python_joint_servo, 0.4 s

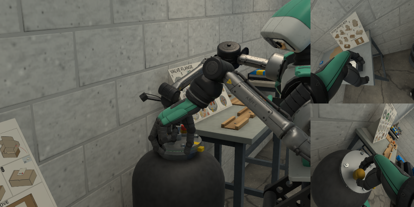R joints 110 21 -115 88 -97 102 -34, 522 -137 71, 1 -1 -100, 13 -99 1, 34, tips 13 21 124, 24 70 125, 7 70 125, -10 41 57, -22 42 52. L joints 136 114 -96 137 82 -90 31, 339 400 231, 0 -1 -100, -99 -17 1, 44, tips 15 -17 125, 24 -76 125, 6 -77 125, -10 -40 66, -22 -39 60. Torso joints 250. Base. Camera 90 1193 567, 34 -91 -26, -94 -34 -3
right.servo_j([1.923, 0.362, -1.999, 1.541, -1.701, 1.784, -0.588])
right.gripper.move(0.034)
right.move_thumb(0.013, 0.021, 0.124)
right.move_index(0.024, 0.070, 0.125)
right.move_middle(0.007, 0.070, 0.125)
right.move_ring(-0.010, 0.041, 0.057)
right.move_little(-0.022, 0.042, 0.052)
left.servo_j([2.366, 1.985, -1.675, 2.391, 1.423, -1.578, 0.549])
left.gripper.move(0.044)
left.move_thumb(0.015, -0.017, 0.125)
left.move_index(0.024, -0.076, 0.125)
left.move_middle(0.006, -0.077, 0.125)
left.move_ring(-0.010, -0.040, 0.066)
left.move_little(-0.022, -0.039, 0.060)
torso.move(0.250)
base.move(0.000, 0.000, 0.000)

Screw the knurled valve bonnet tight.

right.servo_j([1.843, 0.199, -1.999, 1.055, -1.280, 1.965, -0.067])
right.gripper.move(0.018)
right.move_thumb(0.019, 0.036, 0.121)
right.move_index(0.023, 0.064, 0.124)
right.move_middle(0.006, 0.064, 0.122)
right.move_ring(-0.010, 0.044, 0.056)
right.move_little(-0.022, 0.042, 0.051)
left.servo_j([2.370, 1.981, -1.670, 2.388, 1.428, -1.583, 0.550])
left.move_ring(-0.010, -0.040, 0.067)
left.move_little(-0.021, -0.040, 0.059)
torso.move(0.248)
